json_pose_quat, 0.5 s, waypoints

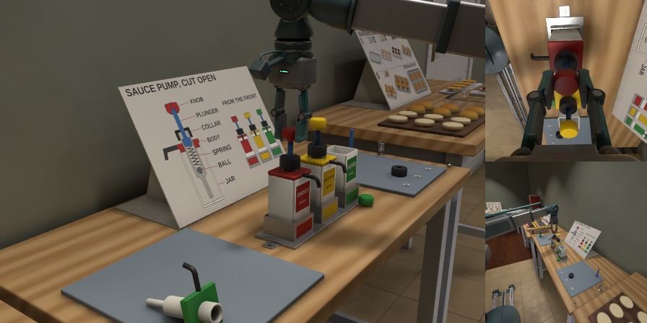R 697 213 201, 1 0 -100, 100 -1 1, 30. Base. Camera 225 993 425, 57 -77 -29, -80 -59 -1
{"arm": {"position": [0.697, 0.213, 0.201], "rotation": [0.004, 0.711, 0.703, 0.002], "gripper": 0.030}, "base": [0.000, 0.000, 0.000]}

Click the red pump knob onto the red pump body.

{"arm": {"position": [0.697, 0.213, 0.222], "rotation": [0.003, 0.712, 0.702, 0.000], "gripper": 0.001}}
